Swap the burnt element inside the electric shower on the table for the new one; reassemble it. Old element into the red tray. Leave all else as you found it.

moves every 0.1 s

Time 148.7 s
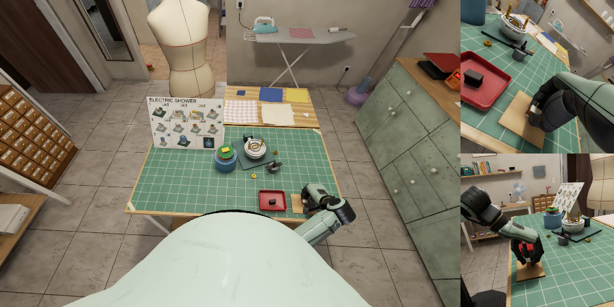C553 R592707335500600500508500600014t520537649i530571650m508571650r487549580e521659260

Rt500501500i500498499m500499499
Rt501507498i500497499m500497498r500500499
Rt501515495i499494498m499495497r500500496
Rt502519494i498492497m499492496
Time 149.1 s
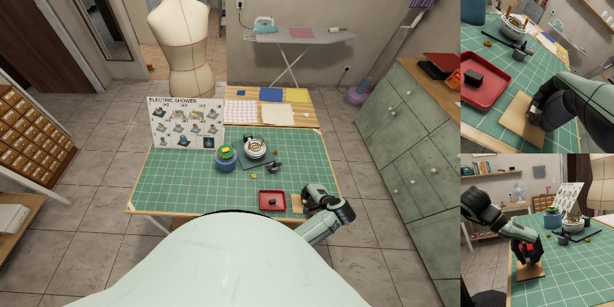C553 R592707335500600500508500600012t520539648i531569650m508570650r487549579e521659260

Rt501517495i498491497r500500496
R499494501i498490496m500491496r500500497
R498483502500499500500i499490497r500500497
R494478508500498500500r500500497
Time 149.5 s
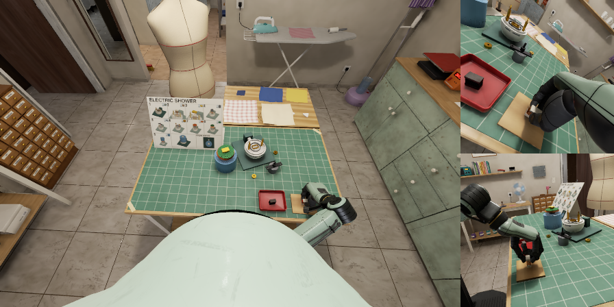C553 R592704335500600500507500600011t519539648i531569650m509569649r487549574e521659260

R487479518500497500500t502517495r500501497
R480481528500496500500
R474480536500495501500m499491497r500501497
R471480540500494501500
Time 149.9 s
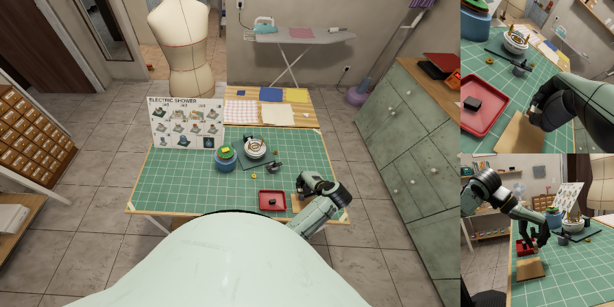C553 R583695347500600500501500600011t520539648i531569650m509569650r487550571e522658265

R470480540500494500500r500501497
R470480540500494500500
R470480540500494500500
R470480540501493501500
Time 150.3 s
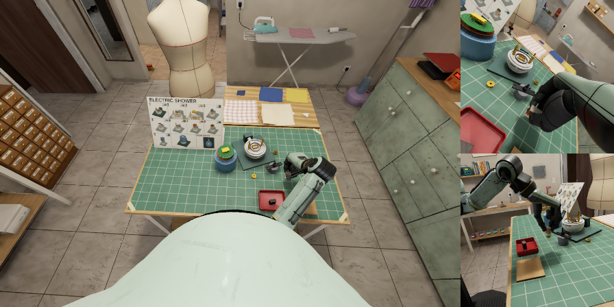C553 R570686365501600499492501600011t520539648i531568650m509569650r487551568e523656274

R470480541501493501500
R470481541501494500500
R469482540501494500500
R469483541501494501500
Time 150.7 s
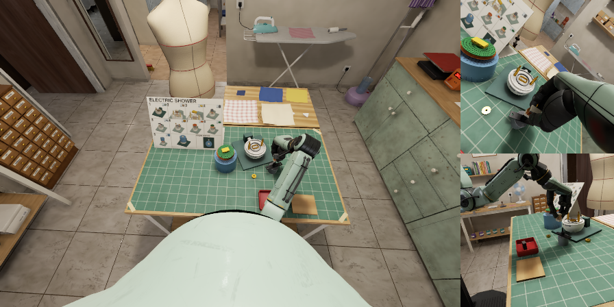C553 R556678383501600500482501598011t520539648i531568650m509569650r487551568e524651286

R470484541500494501500
R469487542500493500500
R469491542501493500500
R472497537501494500500
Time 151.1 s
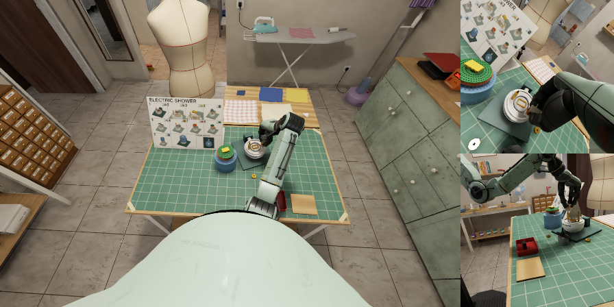C553 R542672402500600499472501596011t520539648i531568650m509569650r487551568e523644300

R478503529501496500500
R486513519501497501500
R494526508
R499532502
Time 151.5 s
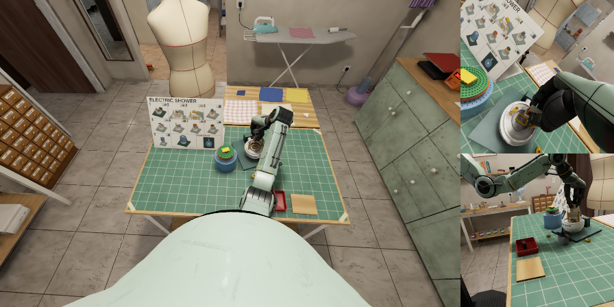C553 R535678411500600499467501594011t520539648i531568650m509569650r487551568e522641306

R501530499
R501521499
R501510499
hold
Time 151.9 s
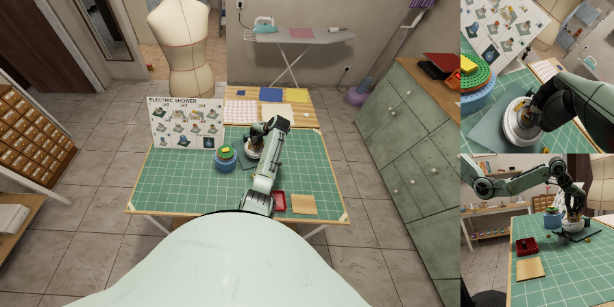C553 R535687411500600499467501594011t520539648i531568650m509569650r487551568e521642304

hold
R501502499501501499500
R501505500501502499500
R500506501
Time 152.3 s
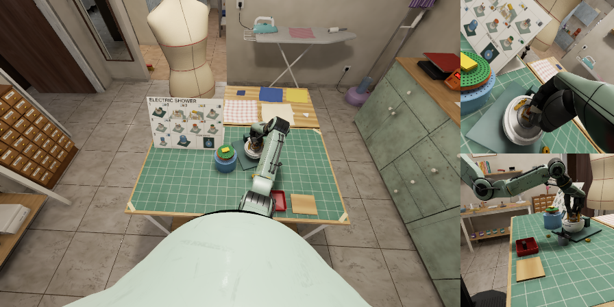C553 R535688411500600500469500595011t520539648i531568650m509569650r487551568e521643303

R500505501
R500503500
hold
Rt503517495r500501499
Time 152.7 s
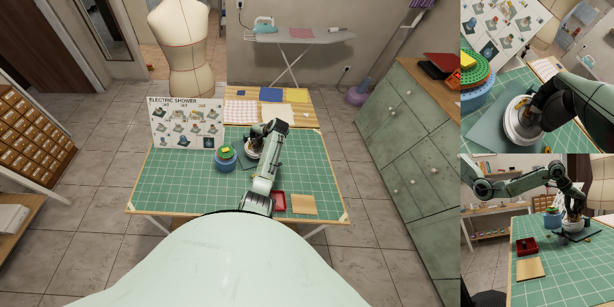C553 R535690411501600500469500595011t520539648i531568650m509569650r487551568e521643303

hold
R500501500t502513496i498493497m499494497r500501500
R500503500t500505499i499498499m500498499r500500501
R500504500t499500500i500501500m500501500r500499501
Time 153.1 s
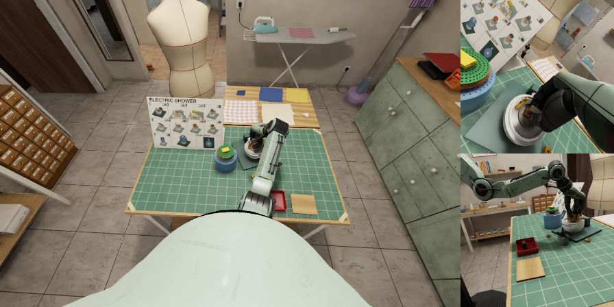C553 R535690411501600500469500595011t520539648i531569650m508569650r487552567e521643303

Rt500499500
R500501500500499500500i500501500m500501500
Rt500499500i500501500m500501500
R500499500500501500500t500497500i500503500m500503500
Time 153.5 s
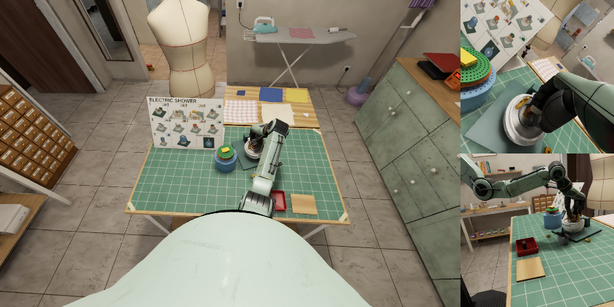C553 R535691411501600500468500595015t520537649i531571650m509571650r487551568e521643303

R500487500t500493500i500508500m500508500r500499503
R499475499t500490500i500511500m500511500r500499506
R495468498i500511500m500510500r500499506
R488469495t500496500r500499507
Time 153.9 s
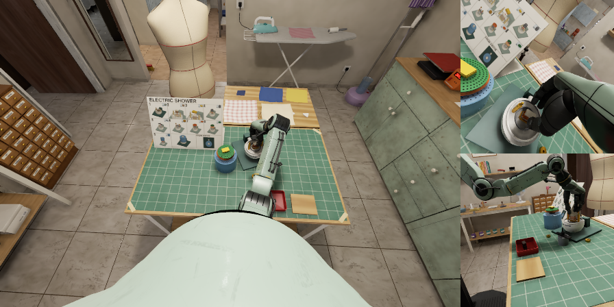C553 R534682411501600501469499595034t520528649i531581650m509581650r487550573e520643304

R477476491t500501500i500503500r500499506
R466485487
R458489483
R453490481r500500501
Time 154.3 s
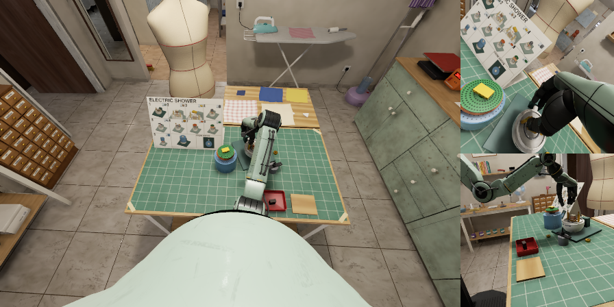C553 R521673405501600501469499595036t520528649i531584650m509583650r487549579e514647299

R452491481
R453491481
R458493483499499501500
R465497486
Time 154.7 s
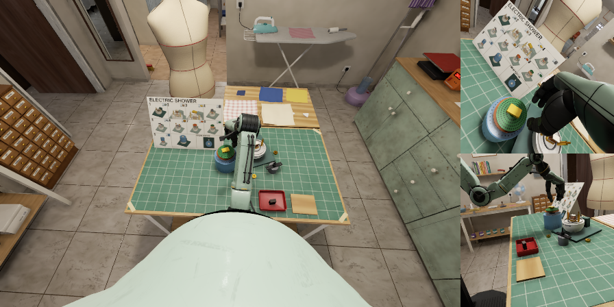C553 R500669397501600501469499595036t520529649i531584650m509583650r487549579e506651293

R477505492
R489512496
R497509498
hold
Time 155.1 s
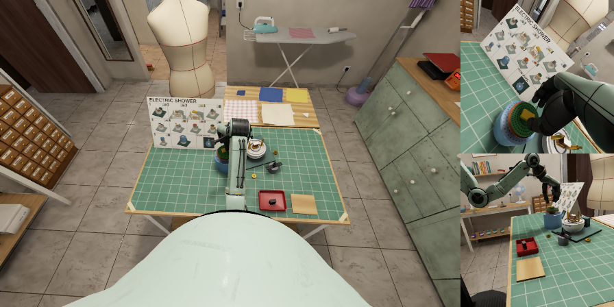C553 R494672394500600500469500595036t520529649i531584650m509583650r487549579e504653290

hold
R500500500
R500502500
R500511500
